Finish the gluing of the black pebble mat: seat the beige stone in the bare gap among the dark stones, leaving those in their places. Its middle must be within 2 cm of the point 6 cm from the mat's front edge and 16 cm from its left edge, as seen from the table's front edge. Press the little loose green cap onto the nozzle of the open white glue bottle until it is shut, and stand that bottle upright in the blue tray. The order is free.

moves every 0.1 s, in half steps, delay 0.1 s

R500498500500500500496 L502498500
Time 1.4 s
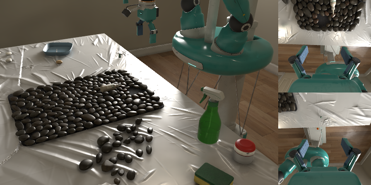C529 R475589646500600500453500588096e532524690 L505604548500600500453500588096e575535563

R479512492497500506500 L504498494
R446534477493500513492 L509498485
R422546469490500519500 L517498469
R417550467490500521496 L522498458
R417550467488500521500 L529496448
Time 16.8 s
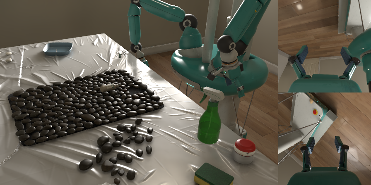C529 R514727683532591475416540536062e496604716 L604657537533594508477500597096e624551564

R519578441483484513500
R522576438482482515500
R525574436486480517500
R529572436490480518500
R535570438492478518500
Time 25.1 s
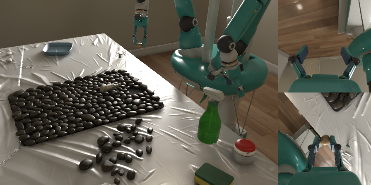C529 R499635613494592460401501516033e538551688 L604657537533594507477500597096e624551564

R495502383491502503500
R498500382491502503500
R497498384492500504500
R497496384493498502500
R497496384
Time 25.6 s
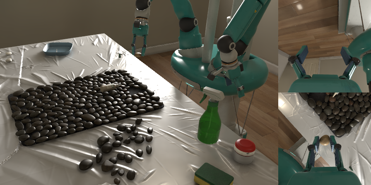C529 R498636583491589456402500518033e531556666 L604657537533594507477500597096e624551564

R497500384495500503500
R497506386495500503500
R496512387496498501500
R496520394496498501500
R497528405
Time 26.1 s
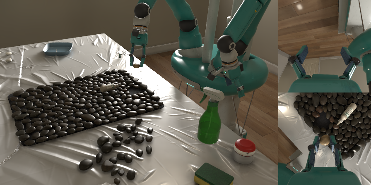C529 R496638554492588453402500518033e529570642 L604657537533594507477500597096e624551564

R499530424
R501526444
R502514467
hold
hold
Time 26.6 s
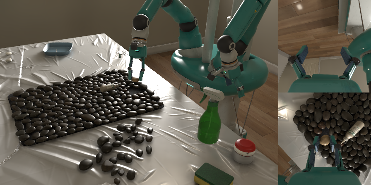C529 R495644539491588453402500518033e528580632 L603657537533594508477500597096e624551564

hold
hold
hold
R502520501
R501544503
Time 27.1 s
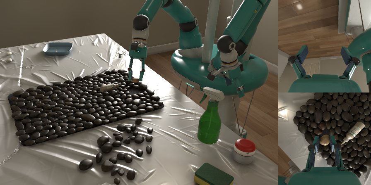C529 R495644539491587452402500517033e528580631 L604657537533594508477500597096e624551564

R499548502
R499538502
R501530503
R502522501501500498507
R502512501
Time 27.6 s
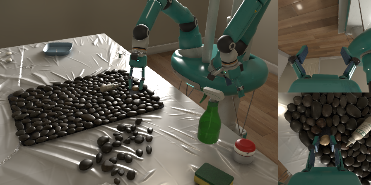C529 R495656539491587452402500517033e527584630 L604657537533594508477500597096e624551564

hold
hold
hold
hold
E500491
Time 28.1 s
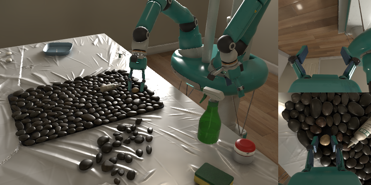C529 R496657539492588452402500517040e526584630 L604657537533594508477500597096e624551564

E497469
E495441
E493424
E493429
E495453
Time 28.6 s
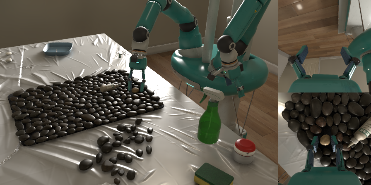C529 R496657539492588452402500517040e526584630 L604657537533594508477500597096e624551564

hold
hold
hold
hold
hold
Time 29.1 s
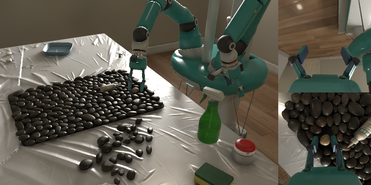C529 R496657539492588452402500517040e526584630 L604657537533594508477500597096e624551564

hold
R500452506
R499410510
R490404512496508501500
R481434509496516501503
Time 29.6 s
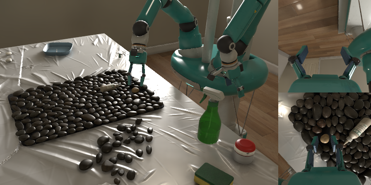C529 R495648540492587452402500517040e528580632 L603657537533594508477500597096e624551564

R472462504496524501500
R468482501492532500505
R465492500492536500500
R462496502492536500500
R460498501492536500500
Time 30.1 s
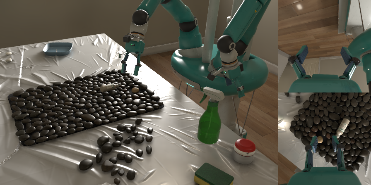C529 R488638542480585451409502541045e528577635 L604657537533594508477500597096e624551564

R460498503492538500504
R462498504491538502500
R464500502491536502500
R467506499492532500500
R471510498494526500500
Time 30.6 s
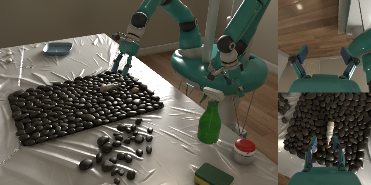C529 R476639542462580454430507571049e527580633 L604657537533594508477500597096e624551564

R480510498498516501500
R490504499
hold
R500498500
hold
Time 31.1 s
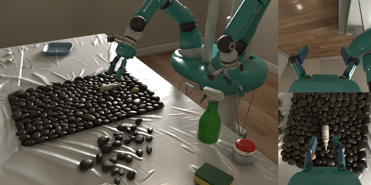C529 R472641542457580457438509578049e527582631 L603657537533594508477500597096e624551564

hold
hold
R494528492500500500491
R485556485
R483562485
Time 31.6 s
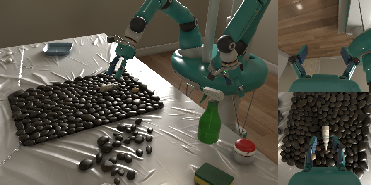C529 R472643541457579457438509578049e526584630 L604657537533594508477500597096e624551564

R489544488
R495522495498500501500
hold
hold
R502498501500500500484
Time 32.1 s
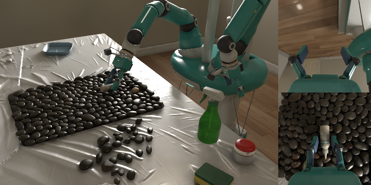C529 R469654538457579456438509578040e524591627 L603657537533594508477500597096e624551564

hold
hold
hold
hold
R500498500500500500495
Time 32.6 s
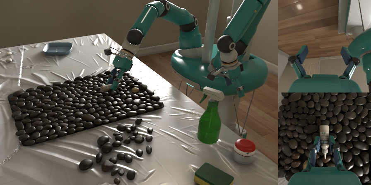C529 R469654538457579456438509578027e524591627 L603657537533594508477500597096e624551564

hold
hold
hold
R513456512506496500500
R526416526510492501500
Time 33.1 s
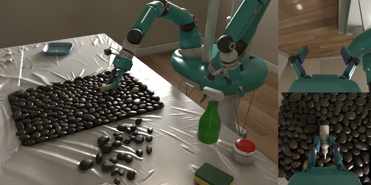C529 R469654539457580457437509578027e525589628 L603657537533594508477500597096e624552564

R523410542516488502500
R511438555522484502500
R491464562527480501500
R477482568531478500500
R469490572531478502500
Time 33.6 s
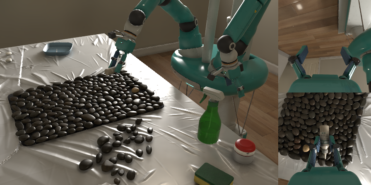C529 R472637550461585465428495569027e526578635 L603657537533594508477500597096e624552564

R467494574531478502500
R467494574531478502500
R465494573531480502500
R465492573530480504500
R465492573530478504500
